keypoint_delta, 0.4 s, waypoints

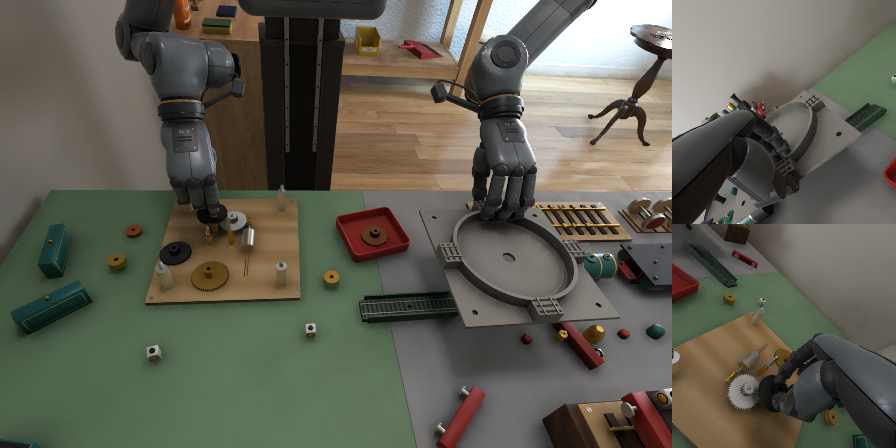R -174 441 460, 0 100 0, 25 0 -97, 0, tips 16 35 123, 25 60 125, 6 44 64, -13 42 56. L 270 386 435, 3 97 -25, -10 25 96, 20, tips 16 -25 123, 25 -62 124, 6 -61 124, -14 -67 121. Base. Camera 510, 6 71 70, 100 -9 0

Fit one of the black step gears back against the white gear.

R501510501499500495497500504t504510497i499490497m500501500r500501500 L500499501501496484498503513t505462485i498524489m500514493r501507498
